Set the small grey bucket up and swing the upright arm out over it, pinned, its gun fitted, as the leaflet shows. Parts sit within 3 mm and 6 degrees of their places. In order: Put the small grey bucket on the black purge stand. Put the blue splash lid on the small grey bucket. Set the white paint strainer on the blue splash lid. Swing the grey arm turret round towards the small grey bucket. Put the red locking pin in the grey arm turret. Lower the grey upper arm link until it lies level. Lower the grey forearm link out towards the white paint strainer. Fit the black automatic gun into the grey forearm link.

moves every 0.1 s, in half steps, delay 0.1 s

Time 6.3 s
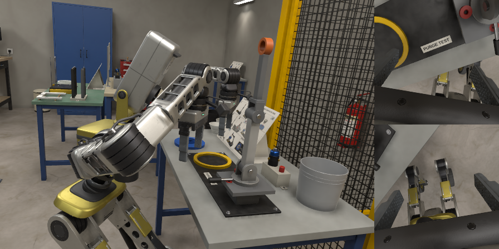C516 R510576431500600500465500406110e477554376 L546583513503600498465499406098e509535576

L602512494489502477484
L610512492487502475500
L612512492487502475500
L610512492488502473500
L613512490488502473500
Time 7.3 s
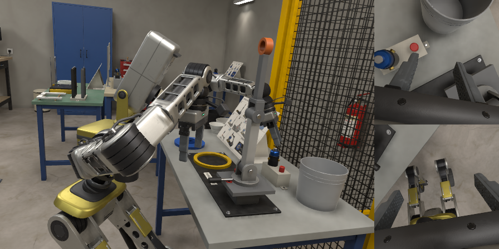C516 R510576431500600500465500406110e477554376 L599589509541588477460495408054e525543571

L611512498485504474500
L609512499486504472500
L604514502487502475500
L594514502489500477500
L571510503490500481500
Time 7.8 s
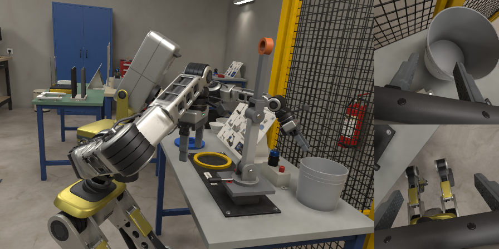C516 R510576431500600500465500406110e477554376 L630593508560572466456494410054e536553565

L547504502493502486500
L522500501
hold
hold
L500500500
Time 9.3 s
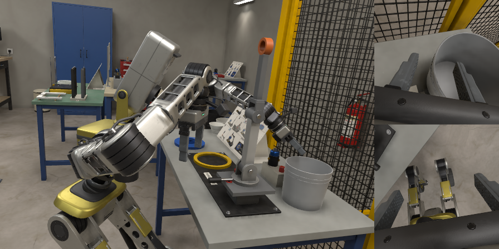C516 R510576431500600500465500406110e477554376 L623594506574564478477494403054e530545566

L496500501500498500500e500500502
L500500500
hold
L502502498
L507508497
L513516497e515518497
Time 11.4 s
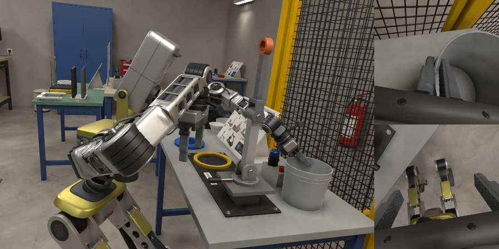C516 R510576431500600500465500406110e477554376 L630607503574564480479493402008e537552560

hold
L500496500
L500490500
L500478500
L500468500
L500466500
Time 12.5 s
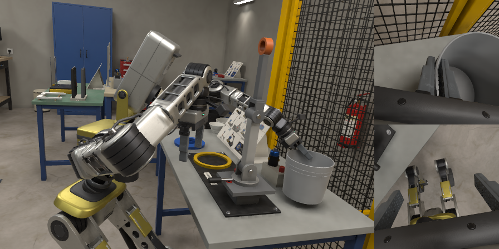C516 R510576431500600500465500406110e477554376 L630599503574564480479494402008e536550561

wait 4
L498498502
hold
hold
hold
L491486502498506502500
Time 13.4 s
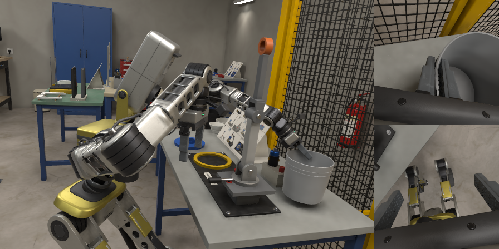C516 R510576431500600500465500406110e477554376 L630599504574564480479494402008e536550561

L480470506498512502500
L462448514498522500500
L446434523498530500500
L433430534498534500500
L427440545498536500500
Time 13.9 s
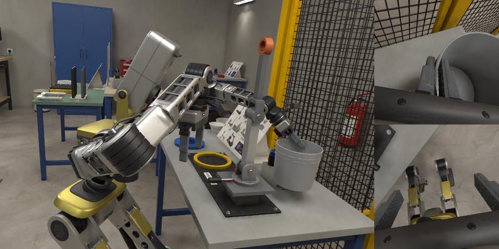C516 R510576430500600500465500406110e477554376 L623590507570564469465494407008e530550571

L420456554498538500500
L417470562498538500500
L416486565498538500500
L415498569498538502500
L417510572498538502500
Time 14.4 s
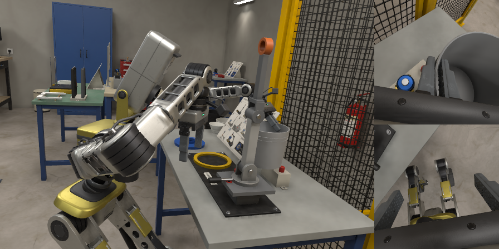C516 R510576431500600500465500406110e477554376 L602579522556564447435494424008e516564593

L418520574498538500500
L418530574500538500500
L420536573500538502500
L422540573500538502500
L425544571500538502500e470568506
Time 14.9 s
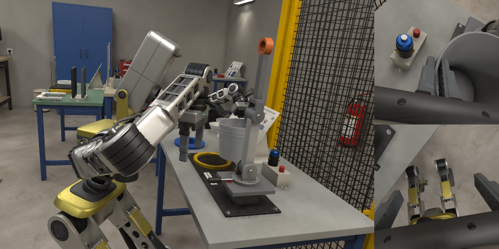C516 R510576431500600500465500406110e477554376 L579586543532563430411494454008e505588603

L428546568500536502500
L433546563499534504500
L448536548500526502500
L464524531500516502500
L480512514500508502500
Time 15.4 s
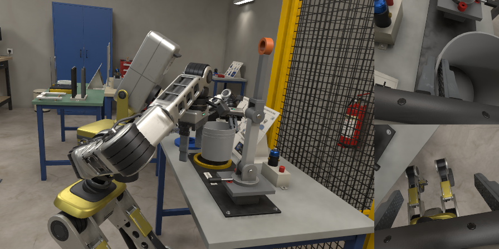C516 R510576431500600500465500406110e477555376 L563596559511563423402494481008e499604603

hold
hold
hold
L500500500502500502500
L500502500503500505500
L500506502
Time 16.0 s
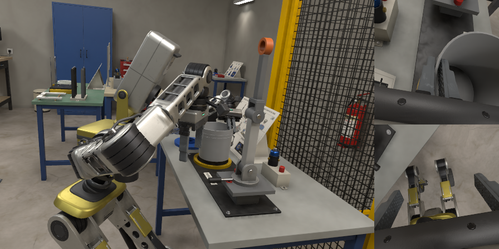C516 R510576431500600500465500406110e477554376 L561598560509564423402493483008e498605603

L500512502501500504500
L500518502502500502500
L500520500502500502500
L500522500
L500522500
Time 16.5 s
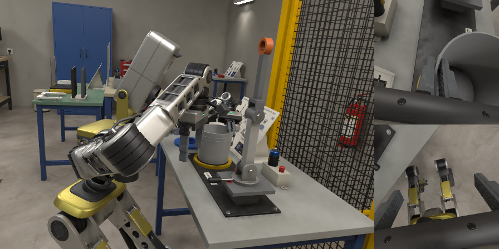C516 R510576431500600500465500406110e477554376 L561602560507565424402492483008e498606603

L500518502
L500512502
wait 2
L500504500
hold
L500506500500500500537
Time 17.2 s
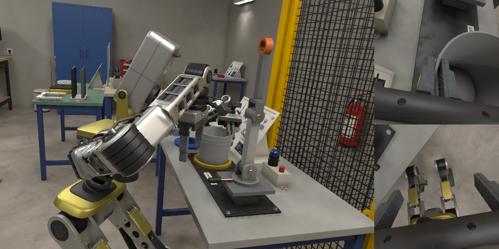C516 R510576430500600500465500406110e477554376 L561605560507565425402492483008e497608603

hold
hold
hold
L500498502
L498490508
L497478516
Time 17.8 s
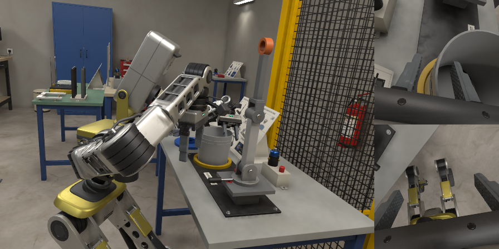C516 R510576431500600500465500406110e477554376 L561605560507565425402492483045e496609603

L496464528
L491454539500498500500
L480458545502492500500e495488505
L463468545504484501540e476500507
L447484546505474503540e454518506
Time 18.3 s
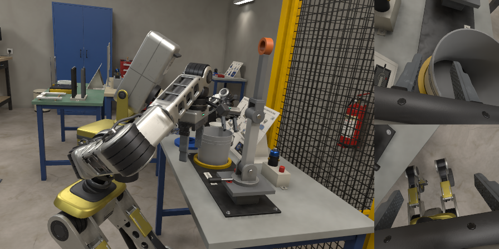C516 R510576431500600500465500406110e477555376 L559596568509566425402492480045e497605603

L435496545505466503540e436530504
L428504546506464501540e424530502
L427504545506464501540e418522500
L428506548507464504540e412512499
L429508552507462504525e413508495
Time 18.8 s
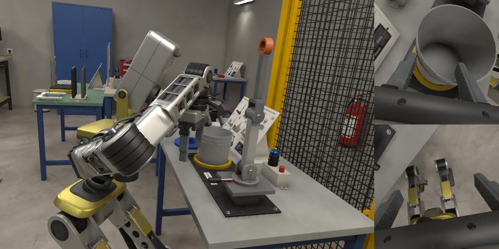C516 R510576431500600500465500406110e477554376 L542595581530569434413492452074e480611604

L433510555505462503500e412506489
L434514557505464503500e418510482
L436520558505464503500e423510477
L438524560507464504500e428514474
L441530563507462504500e437514472
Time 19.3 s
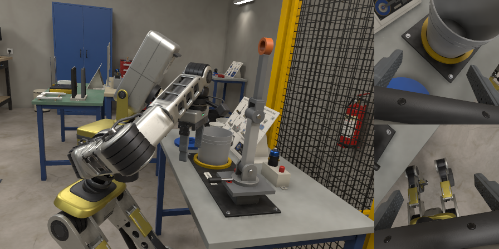C516 R510576431500600500465500406110e477554376 L526597594546573450432493427099e458614601

L447536566505462503500e437514468
L450542567506464501500e442514465
L454546568508464502500
L463548564507464504500
L471548559505466503500
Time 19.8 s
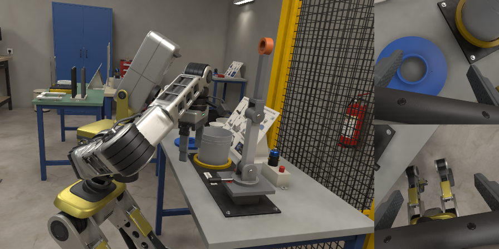C516 R510576431500600500465500406110e477555376 L510608613559577475464498407099e442618592

L478540544506474501500
L485528530504484501500
L495512513502492500500
L499504504
L500500500
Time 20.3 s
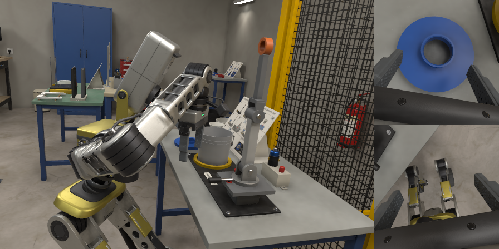C516 R510576431500600500465500406110e477555376 L505617623562578490484501401099e438622587

hold
hold
L502504498
L507508495
L514518493498500500500
L521530490
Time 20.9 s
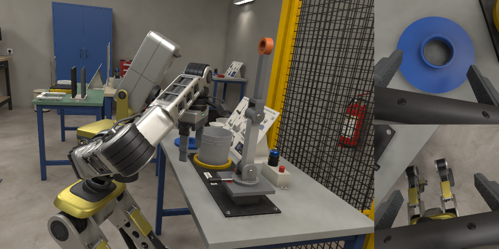C516 R510576431500600500465500406110e477555376 L505617623562578491484501401099e438623587

L526540492
L532544493
L532544493
L526538495
L517526498
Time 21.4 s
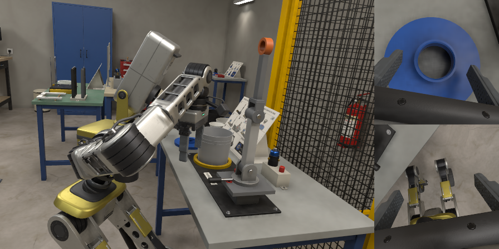C516 R510576431500600500465500406110e477555376 L513628621562578490484500401099e440629584

L511514498
L504506499
hold
L500500500
L500500500500500500460
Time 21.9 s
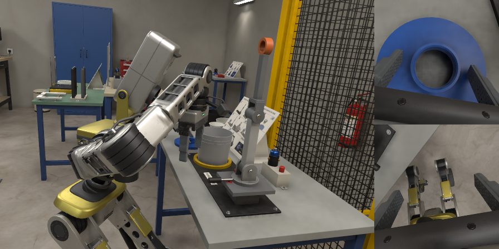C516 R510576431500600500465500406110e477555376 L515632620562578490484500401099e441630583

L500500500500500500460
L500500500500500500460
L500500500500500500490
L500494500500500500490
L500484500500500500490
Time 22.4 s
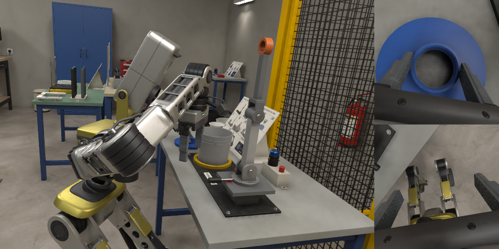C516 R510576431500600500465500406110e477555376 L515632620562578490484500401071e441630583

L500470500
L500456500
L500452500
L500462500
L502478500
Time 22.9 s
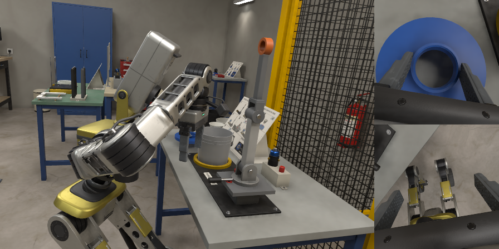C516 R510576431500600500465500406110e477555376 L515622620562578490484500401071e442626587

L502490500
hold
hold
hold
L508488500500502500500
L519470496500506500500
